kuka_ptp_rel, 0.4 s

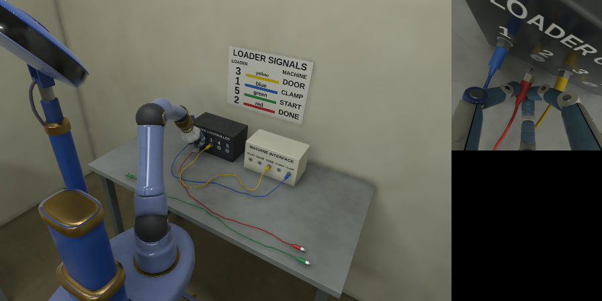R joints -38 27 -13 95 -13 36 129, 598 217 63, 46 -2 -89, -6 -100 -1, 8, tips 0 -18 146, 5 6 143, -8 7 143. Torso joints 394. Base. Camera -400 -539 874, 72 43 -55, 53 -85 3

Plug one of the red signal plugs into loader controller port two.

PTP_REL {A1 1.23, A2 1.54, A3 0.44, A4 -2.38, A5 0.82, A6 0.60, A7 -1.32}
GRIP(0.0)
SET_thumb({thumb_x 0.0, thumb_y 1.0, thumb_z -1.0})
